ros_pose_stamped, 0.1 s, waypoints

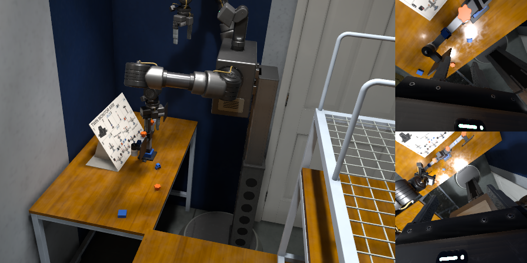R 330 -80 1481, 0 0 -100, -40 -92 0, 110. L 426 138 1072, 1 0 -100, -84 -55 -1, 47. Base. Camera 34 1718 2013, 9 -86 -50, -99 -14 7
right_pose: {position: {x: 0.3299, y: -0.0802, z: 1.4811}, orientation: {x: -0.979, y: 0.206, z: 0.000, w: 0.002}}
right_gripper: {position: 0.1100}
left_pose: {position: {x: 0.4259, y: 0.1375, z: 1.0717}, orientation: {x: -0.879, y: 0.476, z: -0.005, w: 0.002}}
left_gripper: {position: 0.0470}
base: {forward: 0.0000, left: 0.0000, turn_left: 0.000}

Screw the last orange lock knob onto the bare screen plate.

right_pose: {position: {x: 0.3290, y: -0.0803, z: 1.4816}, orientation: {x: -0.979, y: 0.201, z: 0.001, w: 0.001}}
left_pose: {position: {x: 0.4063, y: 0.1407, z: 1.0753}, orientation: {x: -0.925, y: 0.381, z: 0.000, w: 0.000}}
base: {forward: 0.0003, left: 0.0000, turn_left: 0.001}
